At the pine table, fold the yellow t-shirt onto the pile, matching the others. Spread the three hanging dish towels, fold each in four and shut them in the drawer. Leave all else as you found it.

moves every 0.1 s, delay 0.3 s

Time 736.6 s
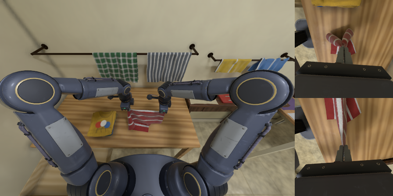C548 R528644345501600508507492599002e570541292 L471644349500600507507493599002e433542292 E500549

R476497483497515501500 L486497510498515501500
R475497484497515501500 L487498510498515501500
R475498485498515501500 L489498510498515501500
R475499486498515501500 L491499510498515501500
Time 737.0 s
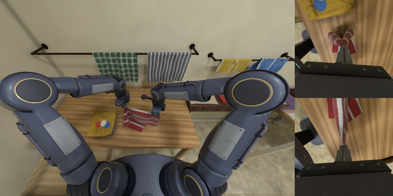C548 R517642337501600504530496595002e566539291 L464642354501600504529496595002e428544293 E500549

R475499487498515501500 L493499510498515500500
R475499488499515500500 L494499510499515500500
R474500488500515500500 L495499510500515500500
R473500488500515501500 L496500510501515500500
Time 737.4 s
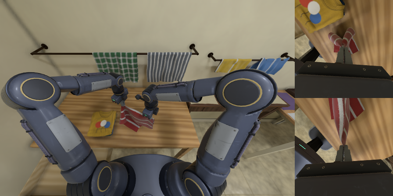C548 R507641331500600501549499587002e560539292 L459642359500600501549499587002e427546296 E500549

R472501488500515501500 L496500511500515500500
R472501488500515500500 L496501511500515501500
R473501489500515500500 L497501510500515501500
R474501490500515501500 L498501510501515500500
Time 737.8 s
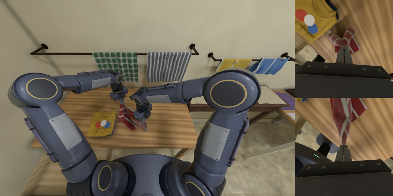C548 R496642327500600500567500574002e552539292 L457642363500600500567500574002e425549299 E500549

R474501491500515501500 L498501509501515500500
R476502492500515500500 L498501509500515500500
R478502493500514500500 L499502508500515500500
R480503495501515500500 L499502507500515500500
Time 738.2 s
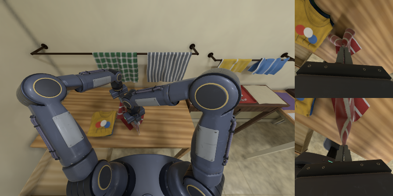C548 R484642323500600500581500558002e543540292 L455642368500600500581500558002e424552303 E500549

R482504496501515500500 L500503506500515500500
R485508497500513501500 L502508505500513500500
R487514498500510501500 L503515504500511500500e497512511
R488523499500509501500 L506524504501509500500e498515514
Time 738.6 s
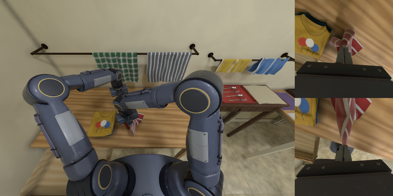C548 R475644320500600500592500539002e534541291 L455644371500600500592500540002e424555305 E500549

R488531499500509500500 L508530503501509500500
R489536499500510500500 L510536502500509500500
R491535499500509500500 L509535502500509500500
R494532499500509500500 L509532501500509500500
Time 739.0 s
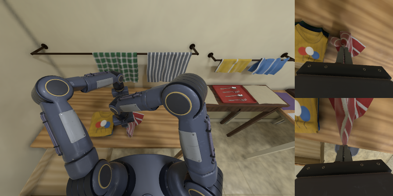C548 R470649320500600500596500527002e527544292 L456650373500600500596500527002e423559309 E500549

R496526498501509500510 L509525501501509500510
R498518498501507501508 L508517500501507500508
R500511498500504501519 L506511499500504500519
R501508499500503500500 L506508499500503500500
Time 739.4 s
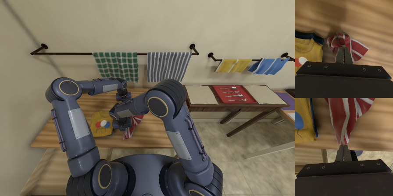C548 R466665320500600500599500512002e517551295 L459665375500600500599500512002e424566316 E500549

R500506499500502500518 L505506499500503500518
R500503499501502500500 L506503499
R502499499501503500511 L507499499500501501522
R506489500503502500500 L512489499500498501500
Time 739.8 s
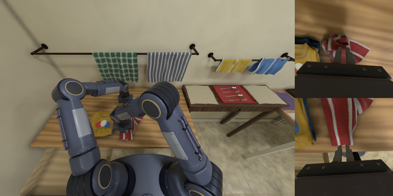C548 R465670320500600500600500506014e513554296 L462671375500600500600500506010e426570319 E500549

R511478502505502501500 L515478499500496500500
R516471504506502501500 L520471499501494500500e507490496
R519472505506502500503 L522471499500494500503
R521481506506501499500 L523480499500494500500
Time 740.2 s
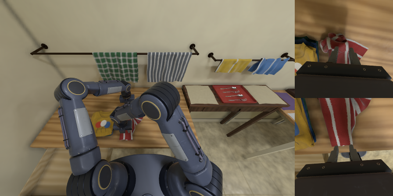C548 R466668320500600503600500503033e513553294 L465669375500600500600500506032e428569319 E500549

R520492505506501500500 L523492498500493500500
R521499506507501500500 L524499498500493500500
R522501507508500500500 L524502497500493500500
R524504508508500500500 L525504496500493500500
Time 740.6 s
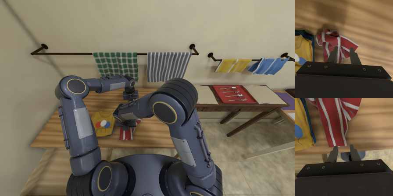C548 R474659323500599511600500500036e520545288 L474659375500600500599500515035e431566318 E500549

R526507509507500500500 L526507495500493500500
R528511509507500500500 L528511494500493500500
R528514510507500500500 L528514494501493500500
R527517509506500499500 L527517494501494500500
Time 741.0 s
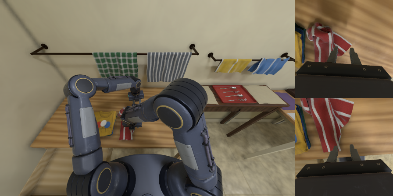C548 R483660326500598522600500500036e522542284 L484661374500600500597500525035e438566320 E500549

R524518508506500499500 L524518494500495500500
R519517506505500500500 L518516495500496500500
R514513505 L513512496500497500500
R507507502502500500500 L507506498
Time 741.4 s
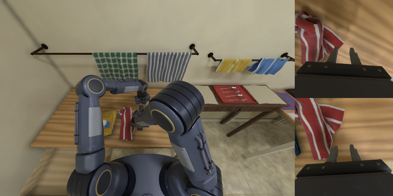C548 R492666330500596529600500500036e519543282 L493666372500600500594500533035e446568324 E500549

L503503499
hold
R501499499
hold
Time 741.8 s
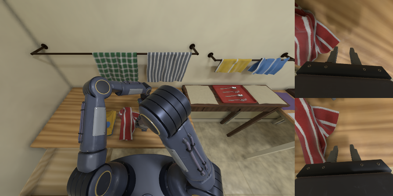C548 R498672332500594534600500500036e513546281 L499672371500600500593501537035e451571325 E500549

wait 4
R503499498500499500500 L499499499500502500500
R505498496501498499500 L496500498500505500500
R508496494501497499500 L494501497500508500500e490503501
R510495493501497499503 L492502497500510500500
R513494493502496498500 L492504497500512500500
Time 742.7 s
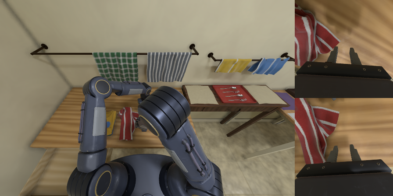C548 R499671332500594534600500500036e513546281 L499672371500600500593500536035e451571326 E500549

R515494493502495498500 L491506497500514500500
R516494493502495498500 L492507497500514500500
R519493494502496498500 L491508498500513500500
R520493495502496498500 L492509497500513500500
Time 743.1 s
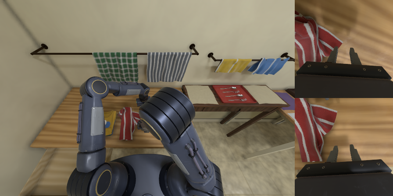C548 R503670330500593536600498505038e513544277 L496673370500600500597500523035e447572326 E500549

R521492496502495498500 L492509497501514500500
R521492497503494498503 L493510497500514500500
R522492498503494497505 L493511498500513500500
R525491499504493496500 L493513498500513500500
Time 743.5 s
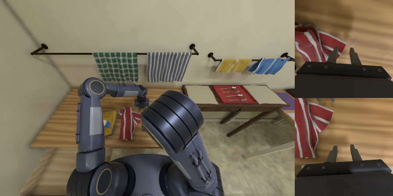C548 R510667328500592539599495511039e515542273 L492676369500600500600500504035e444574327 E500549

R527491499504492496506 L494515497500513500500
R526491499503493496500 L495515497500512500500
R523492499503494497500 L496514498500510500500
R519494499503495497500 L497511499500508500500
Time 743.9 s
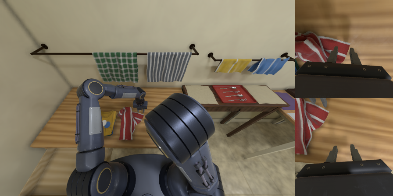C548 R519664327500591542598491520043e517540269 L489681369500600500599500484035e441576327 E500549

R514496498502496498500 L498508499500506500500
R507497499 L499503499
hold
hold
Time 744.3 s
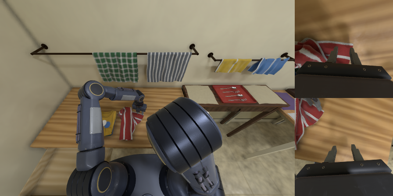C548 R529661327500589546595485529045e517539266 L487687368500600499595500470035e440580329 E500549

hold
hold
hold
L500502499
L500505499
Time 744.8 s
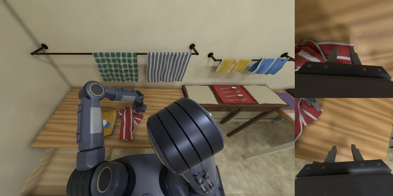C548 R530660327500588547594484530045e517539266 L487688368500600500594500467035e440581329 E500549

L500508499
L500508499
L500507499
L500506499
hold
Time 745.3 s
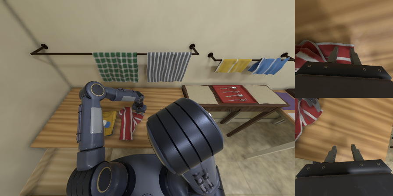C548 R530660327500588547594484530045e517539266 L487690368500600500595500467035e440582330 E500549

L500502499
L500502499500500500490e498504501
Re496502499 L500502499500500500490e498504501
L500502499500500500490e499503501
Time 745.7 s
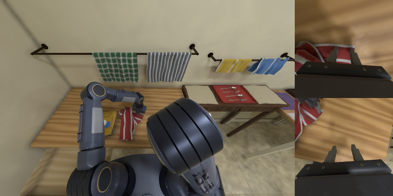C548 R530660327500588547594484530045e517539266 L487692368500600500595500467035e440583331 E500549

Le500502501
hold
L500502499500500500503
L500502499500500500494
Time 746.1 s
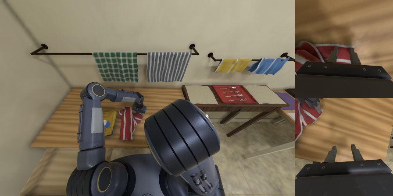C548 R530660327500588547594484530045e516539266 L487692368500600500595500467027e440584331 E500549

L500502498500500500490
L500502498500500500490
L500502499500500500490
hold
hold
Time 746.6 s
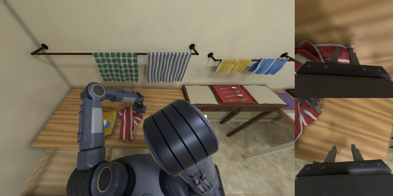C548 R530660327500588547594484530045e516539266 L487693368500600500595500467028e440584331 E500549

hold
L500502498
L500502498500500500494
hold
hold
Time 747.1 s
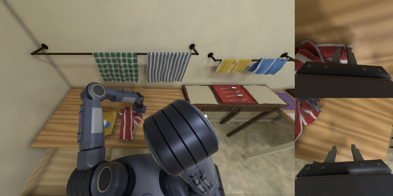C548 R530660327500588547594484530045e516539266 L487693369500600500595500468019e440584331 E500549

hold
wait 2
L500502498500500500495
hold
hold
